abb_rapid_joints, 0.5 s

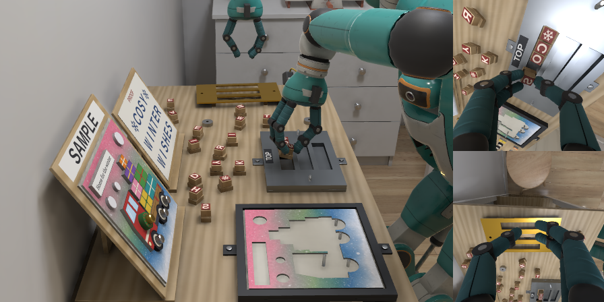R joints 100 97 -65 112 104 -91 -133, 450 -352 954, 1 0 -100, -99 10 -1, 21, tips 0 -20 146, 12 18 147, -12 19 147. L joints 124 55 -88 120 -93 83 -78, 457 84 904, 25 9 -96, -96 -14 -26, 15, tips 0 17 146, 12 -16 146, -12 -16 147. Torso joints 398. Base. Camera 759 965 1408, -17 -86 -49, -98 20 -1
T_ROB_R: MoveAbsJ [100.5,96.7,-65.1,112.3,104.2,-91.3,-133.2], vmax, fine, tool0;
T_ROB_R: g_MoveTo 21.1;
T_ROB_R: Set_thumb [0.0,-19.7,145.7];
T_ROB_R: Set_index [11.5,18.5,147.1];
T_ROB_R: Set_middle [-11.5,18.5,146.6];
T_ROB_L: MoveAbsJ [123.7,54.7,-87.8,120.2,-93.5,83.3,-78.4], vmax, fine, tool0;
T_ROB_L: g_MoveTo 15.3;
T_ROB_L: Set_thumb [0.0,16.8,145.9];
T_ROB_L: Set_index [11.5,-15.6,145.9];
T_ROB_L: Set_middle [-11.5,-15.6,146.7];
Set_torso [398.2];
Set_base [0.0,0.0,0.0];

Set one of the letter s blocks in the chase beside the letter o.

T_ROB_R: MoveAbsJ [100.5,96.6,-65.0,112.4,104.2,-91.4,-133.1], vmax, fine, tool0;
T_ROB_R: g_MoveTo 21.5;
T_ROB_R: Set_thumb [0.0,-19.5,145.6];
T_ROB_R: Set_index [11.5,18.4,147.2];
T_ROB_R: Set_middle [-11.5,18.7,146.6];
T_ROB_L: MoveAbsJ [123.5,50.3,-88.2,115.3,-90.2,85.4,-77.5], vmax, fine, tool0;
T_ROB_L: g_MoveTo 12.0;
T_ROB_L: Set_thumb [0.0,15.4,144.8];
T_ROB_L: Set_index [11.5,-12.6,146.0];
Set_base [-0.1,0.0,0.0];
